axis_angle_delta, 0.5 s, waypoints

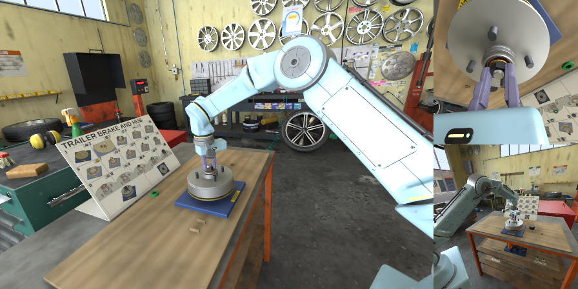R 664 52 135, 0 1 -100, 17 99 0, 22. Base. Camera 137 382 451, 76 -55 -36, -61 -79 -8

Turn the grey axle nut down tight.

position: 1.1 -0.8 0.0; rotation: 0.00 0.00 -1.00 63.1; gripper: 1.0
base: 0.0 0.0 0.0
